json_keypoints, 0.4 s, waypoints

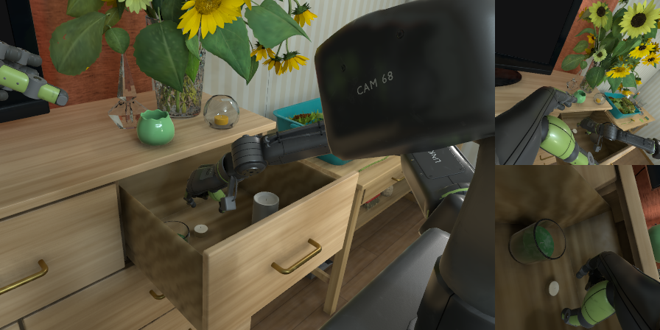R 611 -256 974, 24 -34 -91, 83 56 0, 37, tips 15 11 125, 15 83 126, 6 44 73, -10 41 65, -21 39 59. L 439 106 1376, -10 -90 -42, -99 12 -3, 96, tips 15 12 123, 21 -106 124, 4 -106 125, -13 -107 122, -28 -104 102. Camera 10 227 1494, 62 -63 -46, -69 -72 6
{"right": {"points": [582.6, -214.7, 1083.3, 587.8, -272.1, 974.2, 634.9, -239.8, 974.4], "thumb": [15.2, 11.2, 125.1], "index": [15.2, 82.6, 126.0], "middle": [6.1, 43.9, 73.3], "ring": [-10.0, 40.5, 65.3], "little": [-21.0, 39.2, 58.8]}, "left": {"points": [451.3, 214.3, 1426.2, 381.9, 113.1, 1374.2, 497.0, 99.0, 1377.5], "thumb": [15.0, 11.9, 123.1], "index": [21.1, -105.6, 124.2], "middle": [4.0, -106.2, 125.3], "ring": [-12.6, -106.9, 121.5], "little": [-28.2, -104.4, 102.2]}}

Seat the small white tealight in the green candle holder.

{"right": {"points": [610.8, -213.8, 1024.1, 613.8, -273.0, 914.9, 666.6, -236.7, 915.5], "thumb": [15.3, 6.0, 124.2], "index": [15.2, 87.3, 125.1], "middle": [6.1, 43.6, 74.2], "ring": [-10.0, 40.6, 66.2], "little": [-21.2, 39.2, 59.7]}, "left": {"points": [450.7, 214.7, 1426.4, 381.4, 113.5, 1374.3, 496.5, 99.4, 1377.8]}}
